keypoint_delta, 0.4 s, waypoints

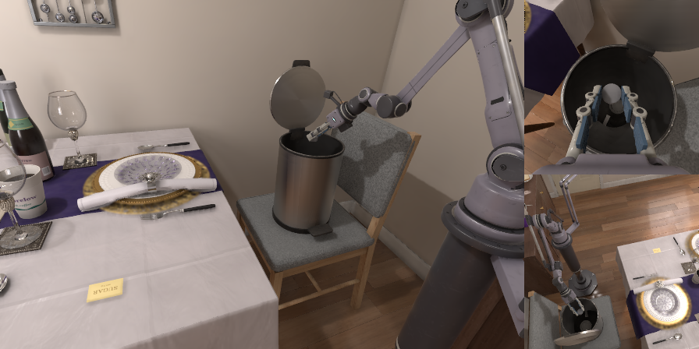R 217 388 1005, -51 73 46, 67 0 74, 33. Camera 504, 3 49 87, 100 -6 0

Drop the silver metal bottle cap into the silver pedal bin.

R506513510483500483524500522
